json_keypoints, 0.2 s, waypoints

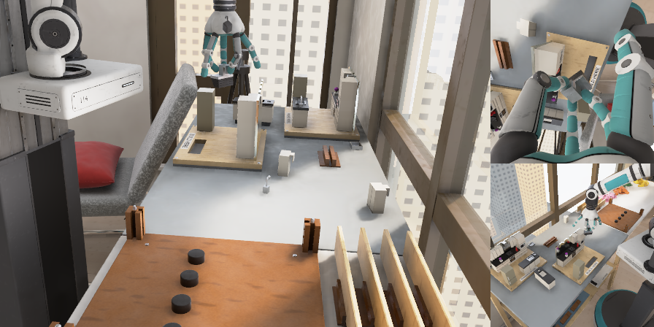R 395 257 260, 2 0 -100, -90 44 -2, 28, tips 0 -22 146, 93 -30 143, 14 18 147, -13 18 146, -93 -30 143. Base. Camera 927 -974 518, -33 87 -37, 93 36 4
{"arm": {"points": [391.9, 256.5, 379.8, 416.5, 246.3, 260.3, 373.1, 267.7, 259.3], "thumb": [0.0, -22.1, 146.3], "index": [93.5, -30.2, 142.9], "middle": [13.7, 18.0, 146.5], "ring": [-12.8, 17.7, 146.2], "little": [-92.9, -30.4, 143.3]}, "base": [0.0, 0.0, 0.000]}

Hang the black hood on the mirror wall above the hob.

{"arm": {"points": [399.8, 291.2, 389.8, 419.4, 288.4, 270.1, 385.6, 296.1, 269.5], "thumb": [0.0, -17.6, 144.2], "index": [93.4, -30.0, 142.5], "middle": [12.0, 14.3, 145.1], "ring": [-10.3, 14.5, 144.3], "little": [-92.9, -30.5, 143.2]}, "base": [0.6, -0.1, 0.000]}
